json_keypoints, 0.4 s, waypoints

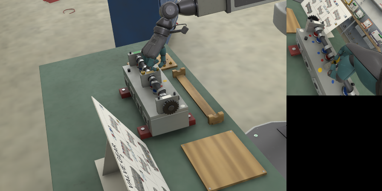R 705 -8 148, 0 -2 -100, 87 49 -1, 3, tips 18 32 104, 18 64 105, 6 36 85, -8 31 78, -18 32 69. Base. Camera 1052 1185 850, -19 -81 -55, -95 30 -12
{"arm": {"points": [705.7, -5.3, 267.8, 695.1, -13.8, 148.0, 715.3, -2.5, 147.6], "thumb": [17.8, 31.7, 103.7], "index": [18.0, 64.1, 104.7], "middle": [6.4, 35.6, 84.9], "ring": [-8.3, 30.9, 77.5], "little": [-17.7, 31.9, 68.9]}, "base": [0.0, 0.0, 0.000]}

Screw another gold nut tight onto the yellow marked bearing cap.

{"arm": {"points": [707.1, -5.5, 266.9, 705.7, -17.9, 146.9, 709.5, 5.2, 146.8], "index": [17.5, 64.4, 104.5], "middle": [6.2, 36.4, 86.4], "ring": [-8.2, 30.8, 77.3], "little": [-17.6, 32.6, 70.3]}, "base": [0.1, 0.0, 0.000]}
